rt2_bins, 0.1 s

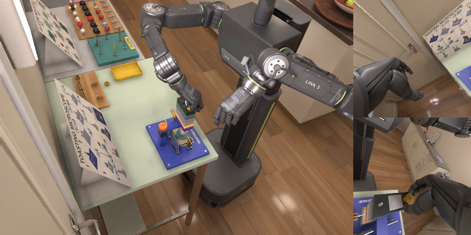R 419 71 248, 0 0 -100, -60 80 0, 30, tips 12 18 105, 20 60 105, 6 61 105, -8 34 55, -18 33 50. L 471 280 420, 0 0 -100, -100 4 0, 33, tips 13 -8 105, 12 -70 105, 5 -37 62, -9 -34 56, -18 -32 50. Base. Camera 926 606 1046, -41 -50 -76, -81 58 6

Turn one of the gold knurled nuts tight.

0 128 128 128 128 128 128 178 128 130 128 128 126 128 128 126 128 128 128 128 128 128 128 128 128 128 128 128 128 152 128 128 128 128 128 128 128 128 128 128 128 128 128 128 128 128 128 128
